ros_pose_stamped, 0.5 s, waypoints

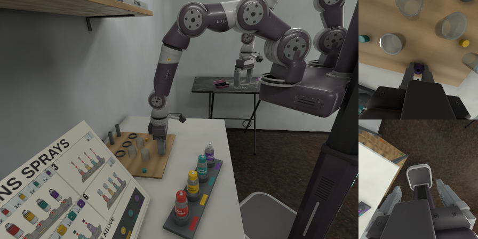R 349 -28 1019, 0 0 -100, 0 -100 0, 94. L 323 516 842, 1 0 -100, 78 -62 0, 24. Base. Camera -230 824 1284, 73 -53 -44, -60 -80 -3
right_pose: {position: {x: 0.3492, y: -0.0283, z: 1.0188}, orientation: {x: 1.000, y: 0.000, z: -0.001, w: 0.001}}
right_gripper: {position: 0.0940}
left_pose: {position: {x: 0.3231, y: 0.5164, z: 0.8416}, orientation: {x: 0.900, y: 0.436, z: 0.004, w: 0.001}}
left_gripper: {position: 0.0237}
base: {forward: 0.0000, left: 0.0000, turn_left: 0.000}

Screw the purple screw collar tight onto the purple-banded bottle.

right_pose: {position: {x: 0.3491, y: -0.0284, z: 1.0188}, orientation: {x: 1.000, y: 0.000, z: -0.001, w: 0.001}}
left_pose: {position: {x: 0.3131, y: 0.5118, z: 0.8642}, orientation: {x: 0.898, y: 0.440, z: 0.003, w: 0.002}}
left_gripper: {position: 0.0181}
base: {forward: 0.0000, left: 0.0001, turn_left: 0.000}
